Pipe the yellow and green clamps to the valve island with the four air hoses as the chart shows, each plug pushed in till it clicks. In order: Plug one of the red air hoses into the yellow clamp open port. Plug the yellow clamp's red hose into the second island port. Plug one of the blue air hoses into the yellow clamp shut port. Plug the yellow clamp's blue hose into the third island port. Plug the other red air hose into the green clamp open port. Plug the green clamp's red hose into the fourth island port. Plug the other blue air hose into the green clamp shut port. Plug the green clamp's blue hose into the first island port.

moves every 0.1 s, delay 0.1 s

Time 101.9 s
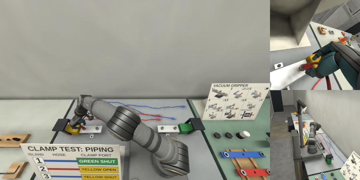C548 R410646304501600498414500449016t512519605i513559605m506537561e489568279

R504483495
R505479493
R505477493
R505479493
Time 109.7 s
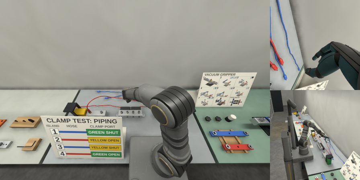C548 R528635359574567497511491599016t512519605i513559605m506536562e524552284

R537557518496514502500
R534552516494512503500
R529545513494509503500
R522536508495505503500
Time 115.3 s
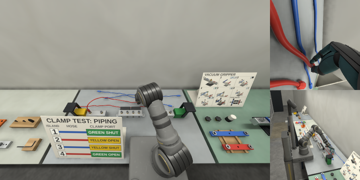C548 R549672369570568477533499594000t501531603i514545605m506538552e518574310

R502502513t514524490i504478488m500500501
Rt513511497i501491495m500499504
R501501503t511496501i499506499m500500505
Rt511491502i498512500m500499507
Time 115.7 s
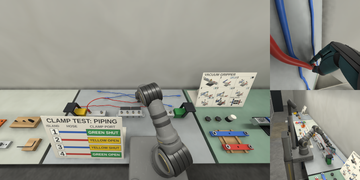C548 R550672373570568476533499594000t500532602i514545605m506537554e518576312

Rt511491501i498511500m500500503
Rt508493501i499509501m500500502
Rt503497500i500503500m500500502
Rt499500500i500499500
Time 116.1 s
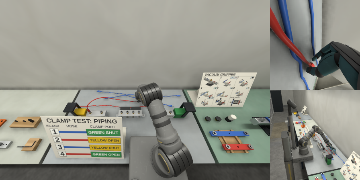C548 R550672374570568477533499594013t513522604i512558605m506537559e518576312

R500498501
R498494501m500500502
R496489502t500498500i500502500
R495486502
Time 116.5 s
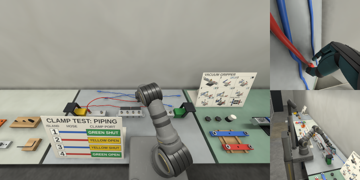C548 R550672374570568477533499594013t513522604i513557605m506537561e518576312

R495484502
R495485502
R497488501
R498493501
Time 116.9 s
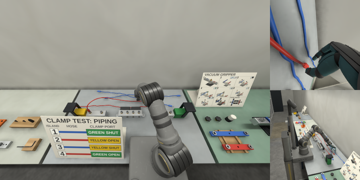C548 R548667375570568477533499594016t513520604i513559605m506537563e519573310

hold
hold
hold
R502501499500497500500t500503500i500498500
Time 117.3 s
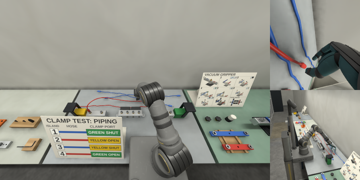C548 R547665375570568477533499594016t513519604i513559605m506537563e519573310

R503502498500494501500i500497500
R504503497500490501500t501512498i502489498m500500498
R505504496500487501500t500501500i500499500m499500500
R505505496500484501500t501509498i501492498m500500499
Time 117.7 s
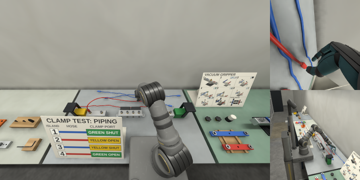C548 R548666374571568482526499597006t513526604i514553604m506537562e519571309

R506506495500483501500t499497501i499503501m500500501
R506506495500483501500
R506506495500484501500
R505505496500487501500
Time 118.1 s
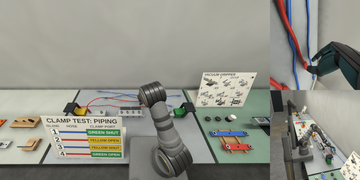C548 R550668373573569496507499600008t513525604i513554605m505537562e519569306

R504504497500490501500
R504507498500494500500
R505509499
R505510500
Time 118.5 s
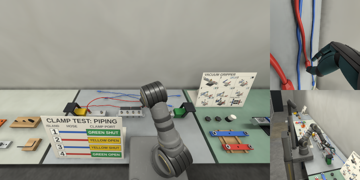C548 R551670373572569504496499600009t513524605i513555605m505537563e519567305

R504508501
hold
hold
hold
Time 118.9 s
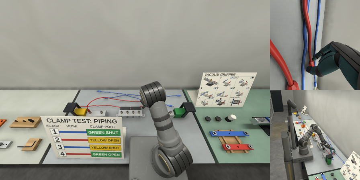C548 R552672373572569504496499600009t513524605i513555605m505537563e519569307

hold
Rt500506500i500495500
hold
Rt500506500i500495500
Rt500502499i500498499
Rt501511496i502489496m500500498
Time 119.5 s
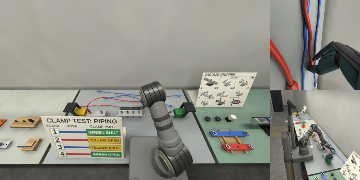C548 R552672373572569504496499600004t512528605i513552606m505537563e519570307

Rt503520491i504480491m500500497
Rt503526488i505475488
Rt503524489m500500497
Rm500500497
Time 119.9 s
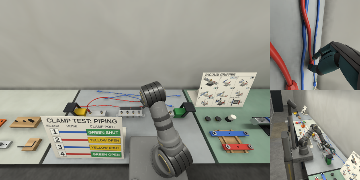C548 R552672373572569504496499600000t512531603i516551605m505537560e519569307

Rt506523490i504475488
Rm500500497
hold
hold
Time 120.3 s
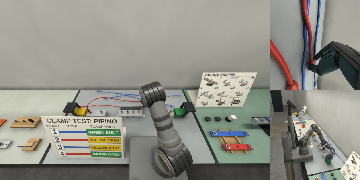C548 R552672373572569504496499600001t511530604i513550605m506537557e519570307

R503490499500498503500t505524489i505476488m500500498
R505480497499496507500
R509467495499494511500
R511458492498492514500m500501498
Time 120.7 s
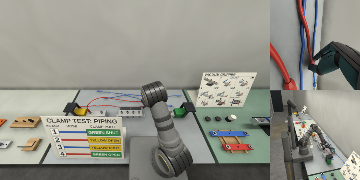C548 R552670372570571505494499600001t512530604i513550605m506537554e521567305

R512451488497489516500
R511447484496486517500
R511448481495484517500
R510449480495483516500
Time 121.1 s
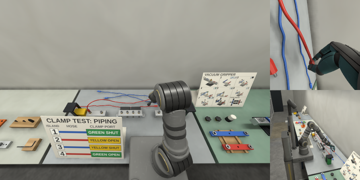C548 R555656369557582510482500598001t512530604i513550605m506538553e532554291

R508453480495482515500
R506456479494482515500
R505460478493481514500e521495457
R504463476492481513500
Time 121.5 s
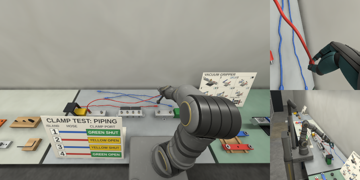C548 R557640363539591516463499593001t512530604i513550605m506538552e542547272

R502466477491481512500
R500468478491480511500
R498471479491480510500
R496473479491480510500
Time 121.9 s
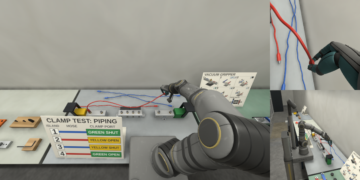C548 R557628355522596514444501583001t512530604i513550605m506538552e547547261

R494475480490480510500
R492476480490479509500
R489479481489479508500
R487481482489479508500
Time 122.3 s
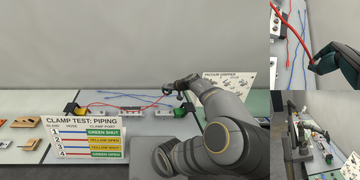C548 R554620348509599508426501567001t512530604i513550605m506538552e548547259

R484484483489479507500
R481486484488479507500
R478489485488479506500
R476492486487480505500
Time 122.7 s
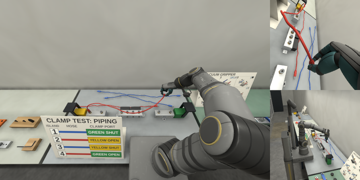C548 R549614341500600497412502548001t512530604i513550605m506538552e547547262

R472495486486480504500
R468497487486480504500
R464501489485481503500
R460504490485482503500
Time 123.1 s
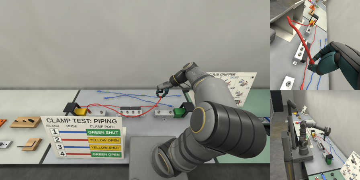C548 R540612336498598482403503526001t512530604i513550605m506538552e544547268

R455509492483482502500
R450513493482483502500t506524489
R445519496481485501500e468512536
R441524499481488500500
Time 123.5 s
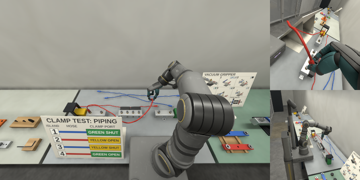C548 R526614332501593464400503505001t513530604i513550605m506538552e538548277

R440530502481491499500
R440534505481494498500
R443538508482497499500t502524489
R447540510483499499500
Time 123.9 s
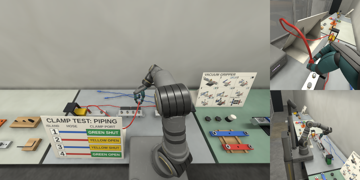C548 R507622332508583445400504492001t516530604i513550605m506538552e526555290

R456540511485502499500
R466538510487503499500
R478532508491503500500
R488525507495503500500t501524489
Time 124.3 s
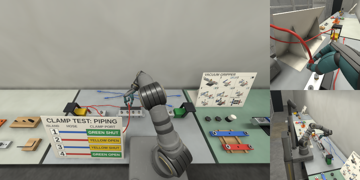C548 R491635334509571430401504490001t515530604i513550605m506538552e517567303

R495516505498502500500
hold
hold
hold
